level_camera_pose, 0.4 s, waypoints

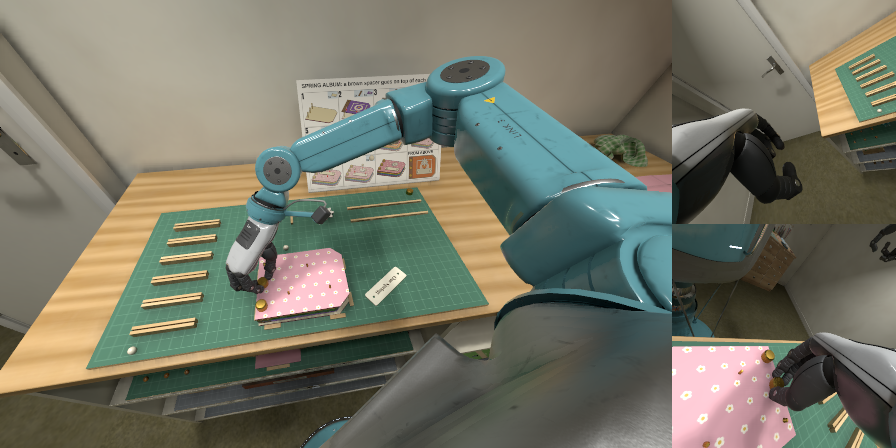R -143 412 236, 0 100 1, -65 1 -76, 12, tips 14 32 124, 24 59 126, 6 59 125. L -492 163 -118, 0 100 0, 60 0 -80, 13, tips 17 -27 107, 17 -67 108, 6 -44 74. Base. Head -37 47. Camera 471, 0 73 68, 100 0 0
R464603309500600501435501424012t500500500i500500500m500500500 L377541220500600500560500420013t500500500i500500500m500500500 B500500500 E500500

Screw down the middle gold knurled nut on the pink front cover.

R464603309500600501408500462000t503515495i498492497m499494498 Li501500500
